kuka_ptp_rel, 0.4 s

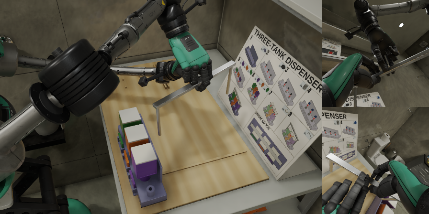R joints 133 9 -119 65 97 -104 121, 597 -117 276, 8 2 -100, 21 -98 0, 19, tips 15 30 125, 24 65 125, 6 64 125, -10 40 66, -21 39 60. L joints 66 10 -54 55 4 51 63, 631 -102 273, 23 -97 -1, -6 -1 -100, 5, tips 14 -36 125, 23 -54 125, 7 -56 124, -10 -42 56, -22 -41 51. Torso joints 231. Base. Camera 268 -615 729, 30 67 -68, 91 -41 0

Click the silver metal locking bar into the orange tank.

R: GRIP(0.4)
R: SET_thumb({thumb_x 0.0, thumb_y 4.8, thumb_z -1.6})
R: SET_index({index_x 0.1, index_y -2.0, index_z -0.7})
R: SET_middle({middle_x 0.0, middle_y -1.6, middle_z -0.6})
L: GRIP(0.6)
